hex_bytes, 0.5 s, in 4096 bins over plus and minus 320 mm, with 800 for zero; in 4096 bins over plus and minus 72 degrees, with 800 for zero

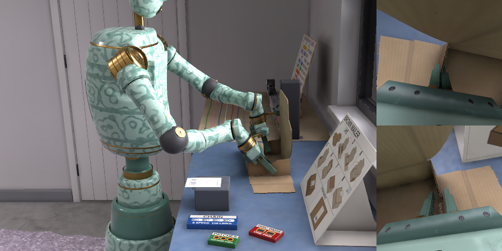R 283 671 1692, 67 74 -3, -4 0 -100, 24. L 302 671 1923, 28 96 -1, -6 0 -100, 2. Base. Camera 702, -1 28 96, 100 4 0

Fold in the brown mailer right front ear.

83C7FD845800800800C75800800800800800800FFF8007FF7FF
